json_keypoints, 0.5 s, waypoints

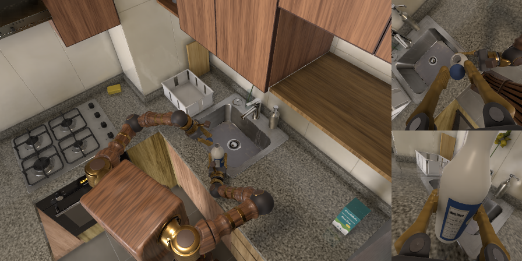R 524 -14 1016, 81 57 -12, 57 -82 -1, 66. L 492 11 1184, 38 -43 -82, -74 -67 0, 31. Camera -112 -517 2272, 44 44 -78, 62 -78 -9
{"right": {"points": [426.3, -82.0, 1030.1, 499.5, 21.3, 1016.1, 548.4, -48.9, 1015.3]}, "left": {"points": [446.1, 62.1, 1282.5, 472.9, -6.2, 1184.1, 511.1, 28.2, 1184.1]}}

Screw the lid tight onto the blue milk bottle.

{"right": {"points": [426.1, -82.8, 1030.0, 501.9, 16.9, 1015.8, 545.8, -46.2, 1015.1]}, "left": {"points": [444.8, 62.5, 1276.5, 476.7, -5.8, 1180.6, 509.2, 23.4, 1180.6]}}
